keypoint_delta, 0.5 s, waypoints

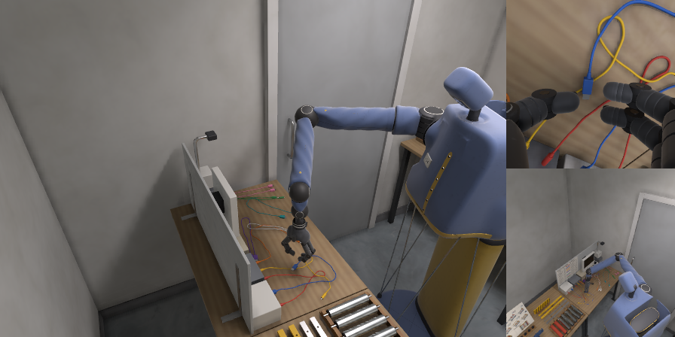R 170 1316 1196, -1 99 -10, 83 -4 -56, 24, tips 0 -24 159, 15 23 160, -15 23 160. Base. Camera 1389, -2 56 83, 100 3 0

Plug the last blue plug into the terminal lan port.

R490571501513502489521494487t500500500i500499500m500500500 B500500500
